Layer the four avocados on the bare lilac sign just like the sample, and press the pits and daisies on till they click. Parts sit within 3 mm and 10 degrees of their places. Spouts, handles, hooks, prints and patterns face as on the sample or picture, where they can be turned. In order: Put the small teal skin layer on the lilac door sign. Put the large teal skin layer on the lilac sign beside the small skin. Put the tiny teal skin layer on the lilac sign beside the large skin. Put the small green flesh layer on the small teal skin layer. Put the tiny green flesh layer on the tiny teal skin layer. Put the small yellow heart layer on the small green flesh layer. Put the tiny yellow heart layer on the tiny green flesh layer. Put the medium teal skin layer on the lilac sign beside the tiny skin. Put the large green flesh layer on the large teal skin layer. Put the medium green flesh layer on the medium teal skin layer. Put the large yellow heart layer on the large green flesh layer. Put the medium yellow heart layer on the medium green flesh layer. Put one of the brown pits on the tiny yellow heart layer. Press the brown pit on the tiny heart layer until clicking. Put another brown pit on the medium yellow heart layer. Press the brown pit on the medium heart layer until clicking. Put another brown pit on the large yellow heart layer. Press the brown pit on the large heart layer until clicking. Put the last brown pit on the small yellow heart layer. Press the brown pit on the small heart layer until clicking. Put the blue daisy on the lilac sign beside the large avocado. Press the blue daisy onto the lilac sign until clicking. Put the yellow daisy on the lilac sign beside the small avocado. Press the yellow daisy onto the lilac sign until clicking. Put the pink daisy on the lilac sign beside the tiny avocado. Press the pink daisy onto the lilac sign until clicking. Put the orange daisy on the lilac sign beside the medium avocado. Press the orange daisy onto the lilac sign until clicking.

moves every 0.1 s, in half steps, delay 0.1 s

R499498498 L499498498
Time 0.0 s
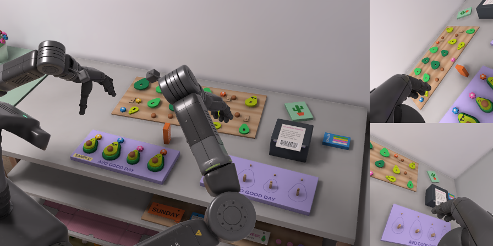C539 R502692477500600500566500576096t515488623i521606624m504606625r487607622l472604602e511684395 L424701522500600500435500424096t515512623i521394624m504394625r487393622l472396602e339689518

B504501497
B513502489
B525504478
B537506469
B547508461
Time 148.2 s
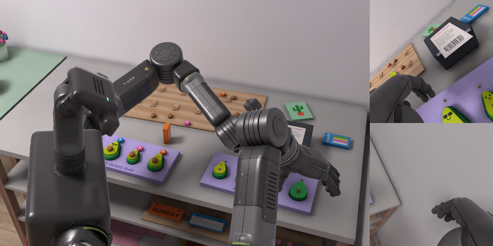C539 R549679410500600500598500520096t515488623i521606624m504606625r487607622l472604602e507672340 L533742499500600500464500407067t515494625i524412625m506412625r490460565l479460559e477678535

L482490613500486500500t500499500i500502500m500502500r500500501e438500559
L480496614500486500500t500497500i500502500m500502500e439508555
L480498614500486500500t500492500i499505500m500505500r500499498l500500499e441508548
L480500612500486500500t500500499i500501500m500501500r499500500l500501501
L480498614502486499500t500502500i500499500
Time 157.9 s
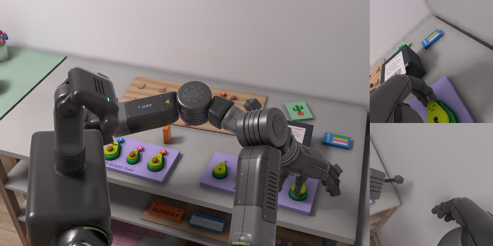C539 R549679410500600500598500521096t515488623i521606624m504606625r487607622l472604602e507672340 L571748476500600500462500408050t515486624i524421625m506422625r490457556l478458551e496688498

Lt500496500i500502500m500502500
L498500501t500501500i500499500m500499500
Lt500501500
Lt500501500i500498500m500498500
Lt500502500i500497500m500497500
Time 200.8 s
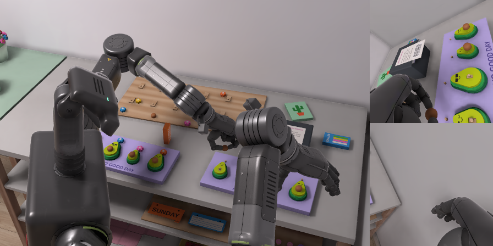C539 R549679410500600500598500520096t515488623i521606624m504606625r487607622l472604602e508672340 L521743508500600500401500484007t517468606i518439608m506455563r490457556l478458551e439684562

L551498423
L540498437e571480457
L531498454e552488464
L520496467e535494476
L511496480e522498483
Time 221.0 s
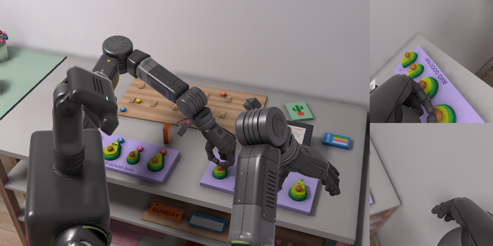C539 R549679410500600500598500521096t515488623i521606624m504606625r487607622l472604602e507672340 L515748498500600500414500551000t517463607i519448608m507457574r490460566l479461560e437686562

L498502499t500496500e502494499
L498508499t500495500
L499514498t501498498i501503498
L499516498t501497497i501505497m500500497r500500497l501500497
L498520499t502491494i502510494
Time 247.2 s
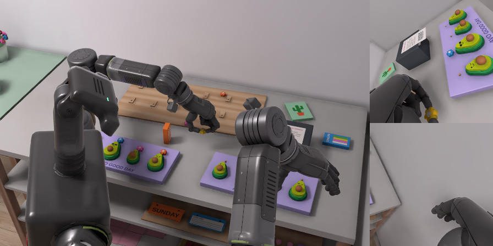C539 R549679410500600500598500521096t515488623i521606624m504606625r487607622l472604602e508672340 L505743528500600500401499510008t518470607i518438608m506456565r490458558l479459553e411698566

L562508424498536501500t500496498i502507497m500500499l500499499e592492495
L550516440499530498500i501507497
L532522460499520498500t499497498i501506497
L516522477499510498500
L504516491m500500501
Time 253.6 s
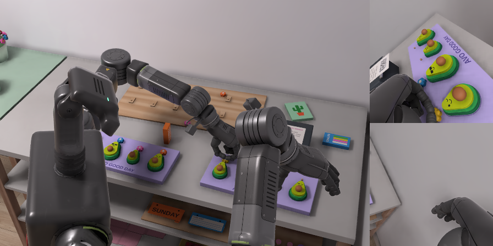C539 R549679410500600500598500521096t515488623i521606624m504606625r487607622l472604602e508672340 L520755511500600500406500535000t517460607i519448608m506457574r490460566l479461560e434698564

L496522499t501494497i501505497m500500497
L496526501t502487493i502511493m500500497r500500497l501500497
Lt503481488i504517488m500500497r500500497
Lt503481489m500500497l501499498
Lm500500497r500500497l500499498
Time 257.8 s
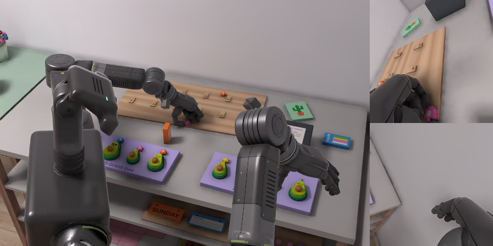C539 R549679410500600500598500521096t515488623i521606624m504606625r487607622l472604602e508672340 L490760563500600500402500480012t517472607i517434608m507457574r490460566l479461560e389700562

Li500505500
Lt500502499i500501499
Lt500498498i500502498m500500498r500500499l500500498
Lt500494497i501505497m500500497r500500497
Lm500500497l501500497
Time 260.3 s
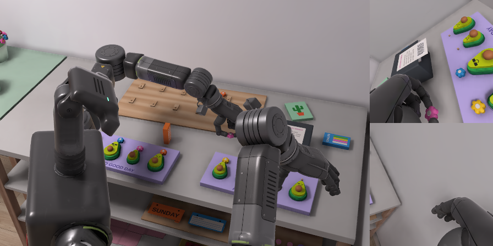C539 R549679410500600500598500520096t515488623i521606624m504606625r487607622l472604602e508672340 L527745525499600500401499514008t518469606i519438608m507455563r490458556l478458551e433695564

L582498415499522498500
L579498418499520498500e596496456
L575498419499520498500e594494449
L566500432501518498500
L554506441501514498500
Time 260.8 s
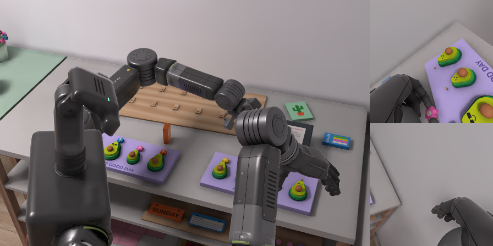C539 R549679410500600500598500521096t515488623i521606624m504606625r487607622l472604602e508672340 L547745504499600500405499531008t518469606i519438608m507455563r490458556l478458551e458694554

L536514459500510500500
L522514475499506498500
L509512489
L501506498499502498500
hold
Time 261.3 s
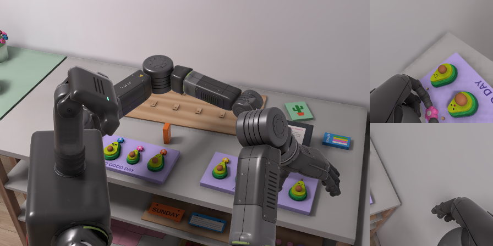C539 R549679410500600500598500521096t515488623i521606624m504606625r487607622l472604602e507672340 L557748494500600500408500539008t518469606i519438608m507455563r490458556l478458551e469695547

hold
hold
L498510501500496500500
L498522501500494500500
L498528499500494500500
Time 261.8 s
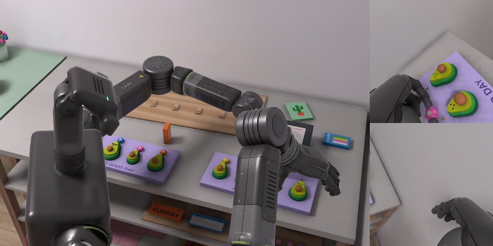C539 R549679410500600500598500521096t515488623i521606624m504606625r487607622l472604602e507672340 L557750494500600500408500538008t518469606i519438608m507455563r490458556l478458551e469696547

L498524499500496500500
L498518499
L498514501
L498510501
L498508501
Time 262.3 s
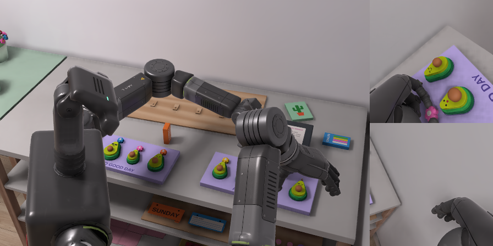C539 R549679410500600500598500520096t515488623i521606624m504606625r487607622l472604602e507672340 L557755494500600500407500536008t518469606i519438608m507455563r490458556l478458551e469699546

L498504501
L498504501
hold
L498502499
hold
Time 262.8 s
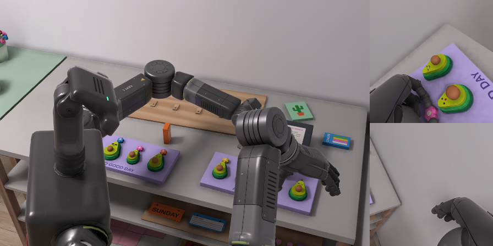C539 R549679410500600500598500521096t515488623i521606624m504606625r487607622l472604602e507672340 L557757494500600500407500536008t518469606i519438608m507455563r490458556l478458551e469700546

hold
Lt500495498i500507497r500499500
Lt500498499i500503499
Lt500501500i500499500r500501500
Lt500502500r500501500
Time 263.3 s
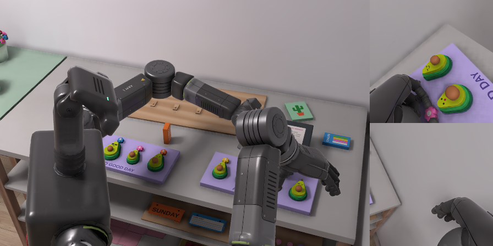C539 R549679410500600500598500521096t515488623i521606624m504606625r487607622l472604602e507672340 L557757494500600500407500536008t518469607i518437608m507455563r490457556l478458551e469700546

Lt500503500i500498499
Li500498500
hold
Lm500501503r500501502l500501501
L498496501m500501506r500502503l500502504
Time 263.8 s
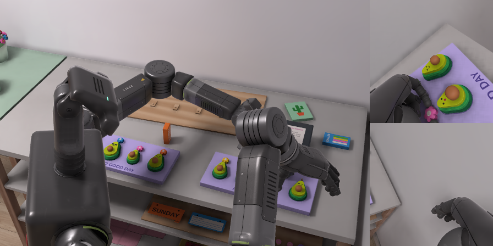C539 R549679410500600500598500521096t515488623i521606624m504606625r487607622l472604602e507672340 L557757494500600500407500536012t518472607i518434608m507455563r490458556l478458551e469700546

L500490500i499500500m500500507r500501506l500501503e502490499
L500482500m500500506l501501505
L500480500m500500506r500500503
L500484500r500500502l501501504
L500490500r500500502l500500502
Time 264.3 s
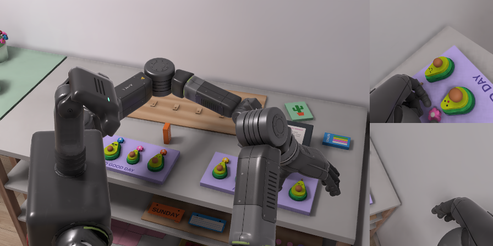C539 R549679410500600500598500521096t515488623i521606624m504606625r487607622l472604602e507672340 L557754494500600500407500536012t518473607i517434608m507457573r490460563l479461557e469698546

Lr500500502l500500502
Lr500500502
Lt500497500i501503500r500500502
Lt500495500i501505500
Li501506500
Li500506500
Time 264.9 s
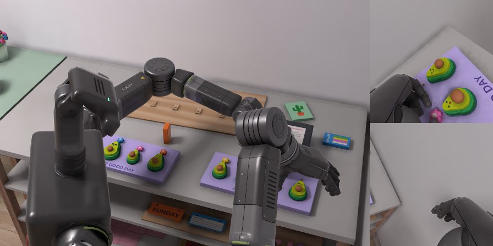C539 R549679410500600500598500521096t515488623i521606624m504606625r487607622l472604602e507672340 L557754494500600500407500536009t518470607i518437608m507456574r490460566l479461560e469697546

Lt499498500i500505500
Li501506500
Lt500497500i501506500
Lt500497500i501505500
Lt500496499i500503499
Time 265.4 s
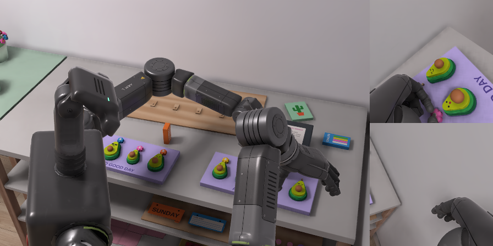C539 R549679410500600500598500521096t515488623i521606624m504606625r487607622l472604602e507672340 L557754494500600500407500536000t517466607i519446608m507456574r490460566l479461560e469697546

Lt500496499
Lt500496500
L498504499t500496500
L498512499t500496500
L498516499t500499499i500502499
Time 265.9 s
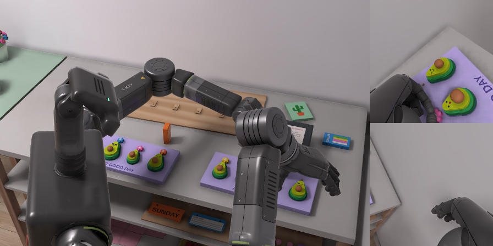C539 R549679410500600500598500521096t515488623i521606624m504606625r487607622l472604602e507672340 L557754494500600500407500536000t517461607i519448608m507456574r490460566l479461560e469698546

L498518501t501495497i501506497m500500498r500500498l500500498
L498522501t502488493i503512493m500500497r500500497
L497526503t503482488i504517488m500500497l501500497
Lt503481488i504517488m500500497r500500497
Lm500500497r500500497l501499498
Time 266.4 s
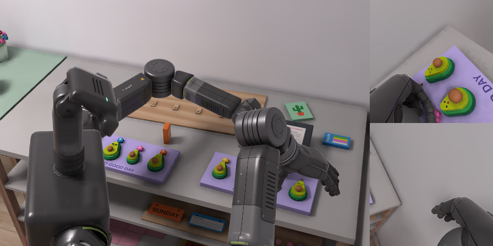C539 R549679410500600500598500521096t515488623i521606624m504606625r487607622l472604602e508672340 L558755494501600499407501536000t517460605i520450606m507456571r490460564l479461558e469699546

Lm500500497r500500497l501500498
Lm500500497r500500497l500500498
Lm500500497l500500498
L494514502t503484490i503514490m500500499
L494498502t502495497i501502497m499500502r500500502l500500502
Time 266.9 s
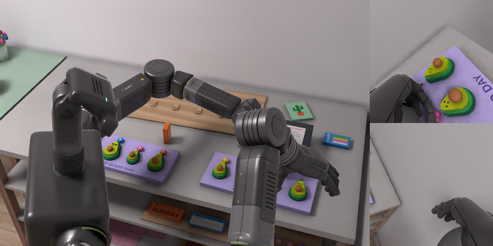C539 R549679410500600500598500521096t515488623i521606624m504606625r487607622l472604602e508672340 L557755494501600499407501536000t517460605i520450606m507456566r490460559l479460554e470699546

L495466505501498502500t500508501i498488501m499500505r499499505l500500503
L493426510500496500500t500512501i497483502m500500504l500501503e490464507
L487402529501488498500t500513502i498485502m500500502r500499503l500500502e479454514
L476414557502476499500t500509502i499493501m500500502r500500502l500500502e467458522
L472444585501466502500t500504501i500498500m500500504r500500502e451476533
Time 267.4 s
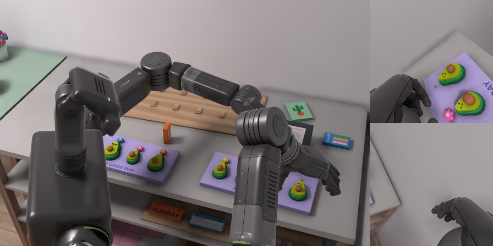C539 R549679410500600500598500521096t515488623i521606624m504606625r487607622l472604602e507672340 L556742498501600500405501531011t518471606i517433608m506456571r490459564l478461557e467693548

L467470605498460501500t499503500i499498500l500500502e442486537
L465492612500456500500
L463498612500454500500i500499500
L464498608501456502500
L464498610501454502500
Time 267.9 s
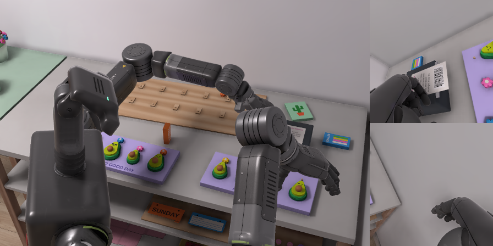C539 R549679410500600500598500521096t515488623i521606624m504606625r487607622l472604602e507672340 L548737525500600499400500495016t517475606i517431608m506456574r490459566l478461559e453690557

L465498612502454499500e454498519
L465498612502454499500
L464496610502456499500
L464496610500456500500
L464498610501456502500
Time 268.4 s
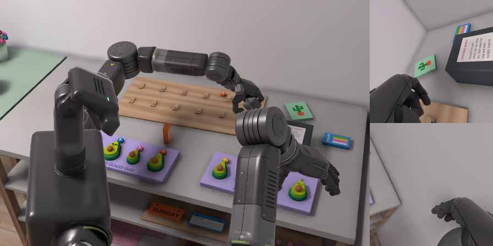C539 R549679410500600500598500521096t515488623i521606624m504606625r487607622l472604602e508672340 L540737553500600500410500456016t517475606i517431608m506456574r490459566l478461560e441691562

L464498610501456502500e479500506
L464498610502454499500e485500504
L464498608502454499500e490496503
L464500608502456499500
L464500610500456500500
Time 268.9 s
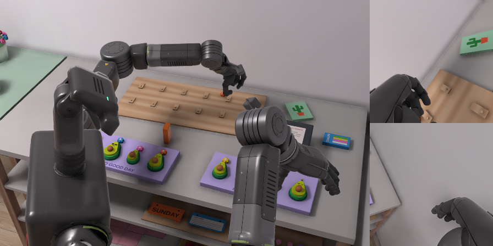C539 R549679410500600500598500521096t515488623i521606624m504606625r487607622l472604602e507672340 L531737581500600499434500425016t517475606i517431608m506456574r490459566l478461560e435691564

L468516600500458500500
L472538585502464501500
L479556560502474501500
L487562535502486499500
L495552512502494499500
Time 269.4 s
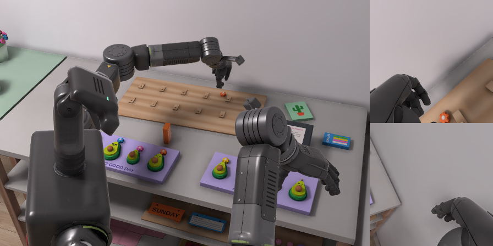C539 R549679410500600500598500521096t515488623i521606624m504606625r487607622l472604602e507672340 L525746603500600499459499409016t517475606i517431608m506456574r490459566l478461560e436694563

L497538503
L499520498
L499508498
hold
hold
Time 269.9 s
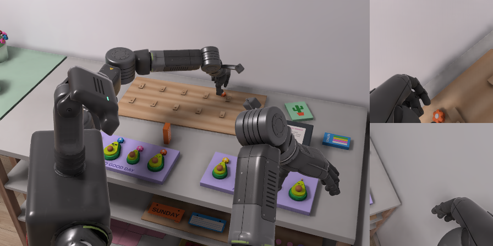C539 R549679410500600500598500521096t515488623i521606624m504606625r487607622l472604602e507672340 L524754604500600500461500408016t517475606i517431608m506456574r490459566l478461560e437697563

hold
L498506499
L498516501
L499522502e508500498
L501518502
L500514500
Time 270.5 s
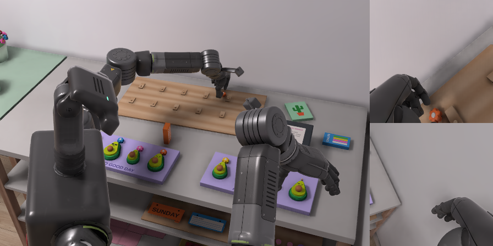C539 R549679410500600500598500521096t515488623i521606624m504606625r487607622l472604602e507672340 L524757605500600500461500408016t517475606i517431608m506456574r490459566l478461560e438698563

L499514496
L497508497
hold
hold
L499496498t501497500i500503500
Lt501495500i501505500
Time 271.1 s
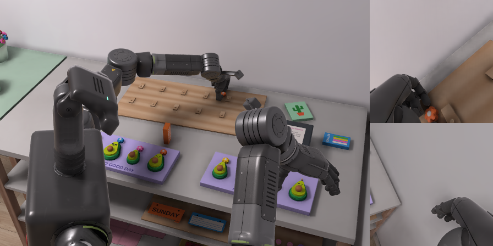C539 R549679410500600500598500521096t515488623i521606624m504606625r487607622l472604602e507672340 L524760605500600500461500408016t517475606i517431608m506456574r490459566l478461560e438698563

hold
Li500505500
Li500505500
Lt500502499i500501499
Lt500499498i501503498m500500498r500500498l501500499
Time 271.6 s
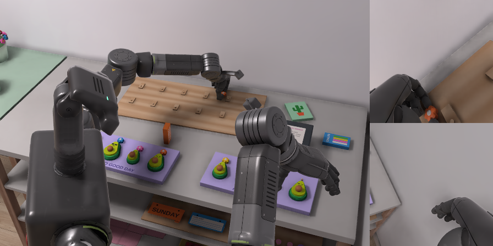C539 R549679410500600500598500521096t515488623i521606624m504606625r487607622l472604602e507672340 L524760605500600500461500408009t518471607i518437608m506456574r490459566l478461560e438698563

Lt500495498i501505497m500500497r500500497l501500497
Lt500493498m500500497
Lt500493498i501507497m500500497r500500497l501500497
Lt500493498i501508497m500500497r500500497
Lm500500497l501499498
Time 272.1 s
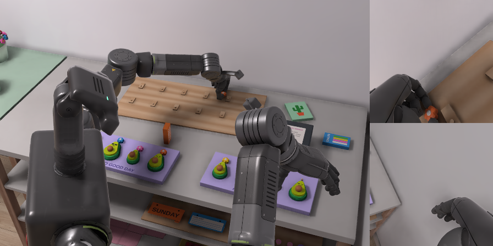C539 R549679410500600500598500521096t515488623i521606624m504606625r487607622l472604602e507672340 L524760605500600500461500408008t518470606i518438607m507456571r490459563l479461556e438698563

Lm500500497r500500497l500500498
Lm500500497l500500498
L498488499
L498470499m500500497r500499497l500499498
L499442496
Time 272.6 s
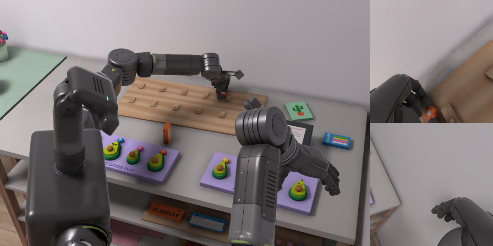C539 R549679410500600500598500521096t515488623i521606624m504606625r487607622l472604602e507672340 L524760605500600500461500408007t518469606i518438608m507456566r490460559l479460553e438698563

L502416491
L509406474500508500500m500499498r500499499l500499499
L521410448500520500500
L532434422500530500500
L542464405500538500500r499499499e505484496
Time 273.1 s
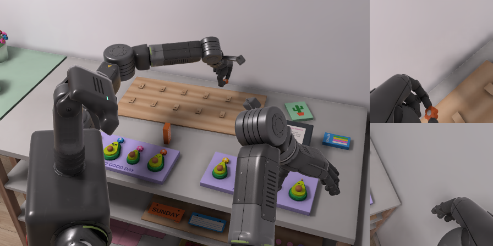C539 R549679410500600500598500521096t515488623i521606624m504606625r487607622l472604602e507672339 L526741600500600500455500411008t518469606i518438608m507455563r490458557l478459551e437693563

L546486398500542500500
L547494393500544500500
L547498393498542501500
L547498393498542501500
L547496393500542500500e534494488
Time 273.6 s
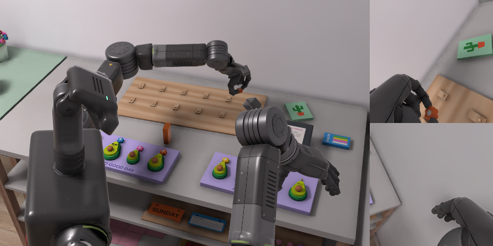C539 R549679410500600500598500520096t515488623i521606624m504606625r487607622l472604602e507672340 L538737575500600500427500432008t518469606i518438608m507455563r489457556l478458551e440691562

L546496391499544498500e535488486
L544496392499542498500e543496484
L547496393498542501500e548500480
L545500394500542500500e552500477
L547496393499544498500e554494472
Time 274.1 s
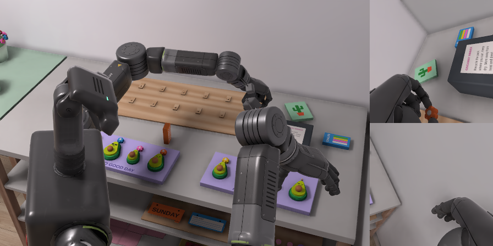C539 R549679410500600500598500520096t515488623i521606624m504606625r487607622l472604602e508672340 L549737549499600500407500463008t518469606i518438608m507455563r489457556l478458551e450690558

L545496394499544498500
L545498394498542501500
L545498396498542501500
L547498393500542500500
L547498395499542498500
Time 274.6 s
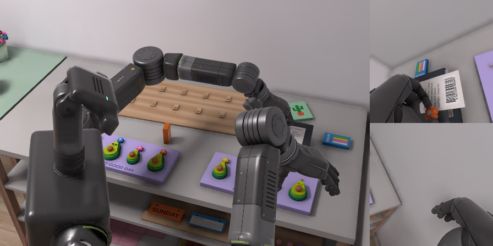C539 R549679410500600500598500520096t515488623i521606624m504606625r487607622l472604602e507672340 L561737522499600500400499500008t518469606i518438608m507455563r489457556l478458551e464690550

L545496394499542498500e561504445
L544502398499542498500e562506439
L540516406500538500500
L533530424500530500500
L521544448499520498500
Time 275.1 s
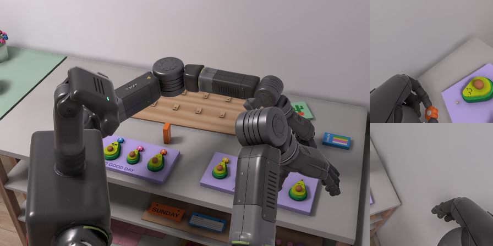C539 R549679410500600500598500521096t515488623i521606624m504606625r487607622l472604602e507671340 L573738496499600500407499536008t518469606i518438608m507455563r489457556l478458551e479693536

L511544472499512498500
L501536489
L498520499
L496508501
hold
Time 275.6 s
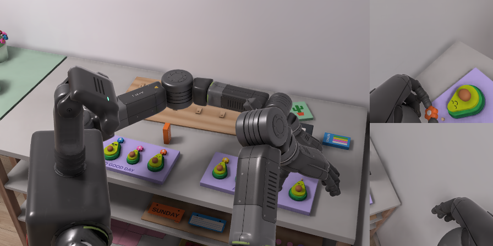C539 R549679410500600500598500521096t515488623i521606624m504606625r487607622l472604602e507672339 L576748488500600500411500545008t518469606i518438608m507455563r489457556l478458551e483699530

hold
hold
hold
L499498502
hold
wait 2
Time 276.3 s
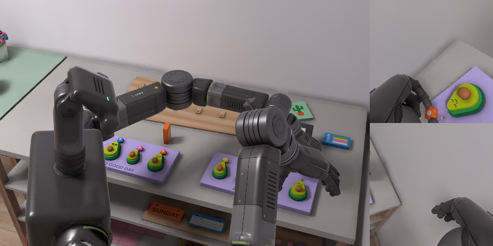C539 R549679410500600500598500520096t515488623i521606624m504606625r487607622l472604602e507672339 L576749489500600500411500545008t518469606i518438608m507455563r489457556l478458551e483699530

L498510501
L498522501
L496528501
L498524499
L498518499
L498512501
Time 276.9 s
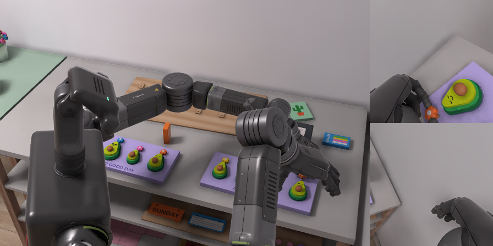C539 R549679410500600500598500521096t515488623i521606624m504606625r487607622l472604602e507672339 L576754489500600500411500545008t518469606i518438608m507455563r489457556l478458551e483702530

L498508501
L498508501
L498506499
L498504499
hold
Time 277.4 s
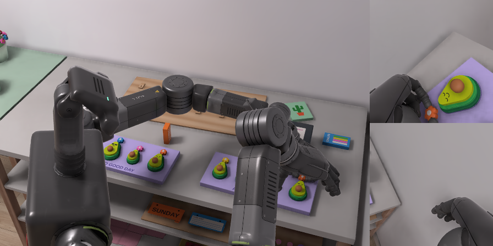C539 R549679410500600500598500521096t515488623i521606624m504606625r487607622l472604602e507672339 L576757489500600500411500545008t518469606i518438608m507455563r489457556l478458551e483703530

L496500501
hold
hold
Lt500497499i501505498
Lt500501500i500501500
Li500499500
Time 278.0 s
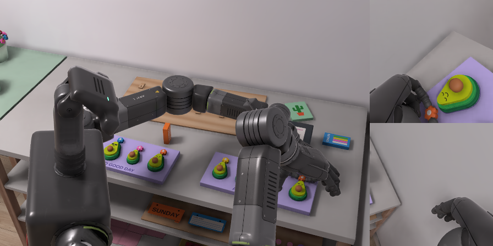C539 R549679410500600500598500521096t515488623i521606624m504606625r487607622l472604602e507672339 L576757489500600500411500545008t517469606i518437608m507455563r489457556l478458551e483704530

Lt500502500i500498500
Lt500503500i500498499
hold
Lt500501500i500499500
hold
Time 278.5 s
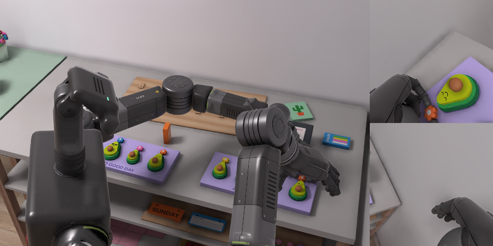C539 R549679410500600500598500521096t515488623i521606624m504606625r487607622l472604602e507672339 L576757489500600500411500545013t517473606i518435607m507455563r489457556l478458551e483704530

L500492500e503492497
L500484500m500501503r500501502l500501501
L500480500m500501507r501503503l500500503
L500480500m500502507r500502506l500501503
L500486500m500500506r500501504l501502506
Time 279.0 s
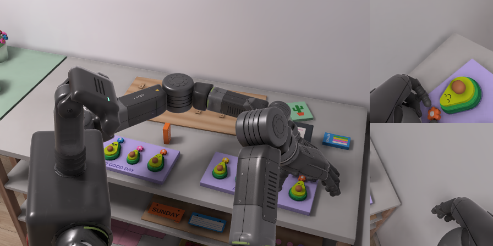C539 R549679410500600500598500521096t515488623i521606624m504606625r487607622l472604602e507672340 L576755489500600500411500545012t517473606i518434608m507456567r490460558l478459553e483702530

Lm500500505r500500503
Lr500500502l500500503
Lt500497500i500503500r500500504l501500502
Lt500495500i500505500m500500501
Li500505500
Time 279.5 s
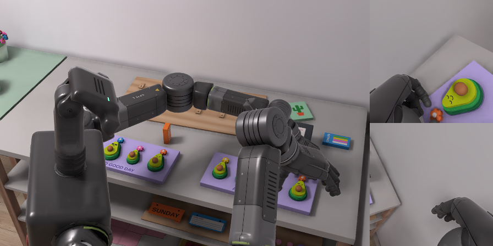C539 R549679410500600500598500521096t515488623i521606624m504606625r487607622l472604602e507672340 L577754489500600500411500545010t517471606i518436608m507457574r490460564l479461559e483701530

Lt500497500i501505500l500500501
Lt500498500i501505500
Lt500498500i501505500
Lt500498500i500505500
Lt500497500i500505500
